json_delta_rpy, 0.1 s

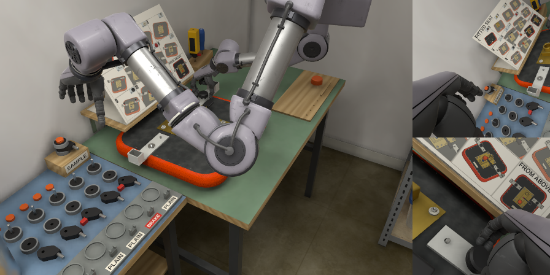R 419 -301 76, -2 0 -100, 98 -19 -2, 46, tips 15 16 124, 23 77 125, 5 78 126, -11 40 66, -27 38 59. L 475 325 405, 6 6 -100, -74 67 0, 96, tips 15 12 123, 26 -105 124, 5 -106 125, -16 -106 122, -40 -102 103. Base. Camera -11 948 893, 25 -74 -62, -95 -30 -3

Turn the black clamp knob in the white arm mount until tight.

{"right": {"position": {"x": -0.4, "y": 0.1, "z": 0.5}, "rotation": {"roll": 0.0, "pitch": 0.0, "yaw": 10.5}}}
